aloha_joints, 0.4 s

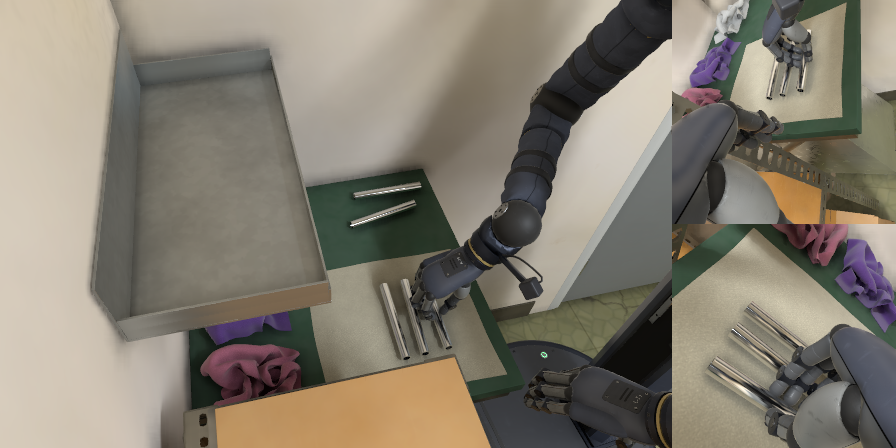R joints 2 25 -46 108 -12 -69 57, 409 -110 21, 0 0 -100, 100 -5 0, 10, tips 15 36 123, 21 60 125, 4 60 124, -12 59 121, -28 58 109. L joints 49 66 -89 130 47 -37 9, 339 152 143, 0 0 -100, -45 89 0, 96, tips 15 12 123, 21 -106 124, 4 -106 125, -13 -107 122, -28 -104 102. Torso joints 916. Camera 713 286 818, -18 -62 -76, -96 28 -1
[0.850, 1.159, -1.548, 2.267, 0.815, -0.645, 0.164, 1.00, 0.015, 0.012, 0.123, 0.021, -0.106, 0.124, 0.004, -0.106, 0.125, -0.013, -0.107, 0.122, -0.028, -0.104, 0.102, 0.032, 0.429, -0.803, 1.882, -0.216, -1.196, 1.002, 0.10, 0.015, 0.036, 0.123, 0.021, 0.060, 0.125, 0.004, 0.060, 0.124, -0.012, 0.059, 0.121, -0.028, 0.058, 0.109, 0.916]

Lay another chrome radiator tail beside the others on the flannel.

[0.850, 1.159, -1.548, 2.267, 0.816, -0.645, 0.163, 1.00, 0.015, 0.012, 0.123, 0.021, -0.106, 0.124, 0.004, -0.106, 0.125, -0.013, -0.107, 0.122, -0.028, -0.104, 0.102, 0.031, 0.428, -0.804, 1.880, -0.216, -1.195, 1.003, 0.12, 0.015, 0.034, 0.123, 0.021, 0.062, 0.125, 0.004, 0.062, 0.125, -0.012, 0.061, 0.121, -0.028, 0.060, 0.109, 0.915]
